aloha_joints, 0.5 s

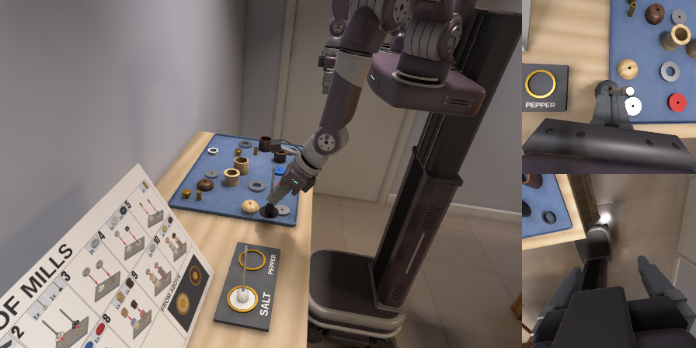R joints 7 12 40 130 -10 -2 3, 265 -211 1064, 0 0 -100, 0 -100 0, 94. L joints 48 39 60 74 111 27 14, 385 410 939, 50 -8 -86, -14 -99 1, 5. Torso joints 910. Base. Camera 347 1103 1431, 9 -85 -52, -98 -16 8
[0.841, 0.685, 1.040, 1.294, 1.945, 0.471, 0.241, 0.05, 0.119, 0.210, 0.697, 2.265, -0.180, -0.029, 0.060, 1.00, 0.910, 0.000, 0.000, 0.000]

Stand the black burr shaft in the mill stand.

[0.982, 0.993, 0.653, 1.193, 1.671, 0.407, 0.636, 0.00, 0.119, 0.208, 0.699, 2.263, -0.179, -0.027, 0.059, 1.00, 0.910, 0.000, 0.000, 0.000]
